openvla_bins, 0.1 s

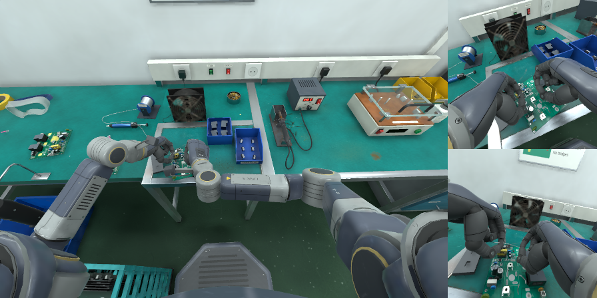R -144 14 665, -49 13 86, 10 -97 21, 0, tips 18 40 107, 19 50 108, 7 44 65, -10 43 57, -22 41 52. L -189 33 650, 44 57 70, 1 77 -64, 0, tips 16 -42 107, 19 -51 108, 6 -44 65, -10 -42 57, -21 -41 52. Base. Head -2 54. Camera 606, 0 -58 -81

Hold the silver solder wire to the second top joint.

128 128 128 128 128 128 0 128 128 128 128 128 128 128 128 128 128 128 128 128 128 128 128 127 129 128 128 128 0 128 134 129 127 122 129 128 128 131 128 128 130 127 128 130 128 128 128 128 128
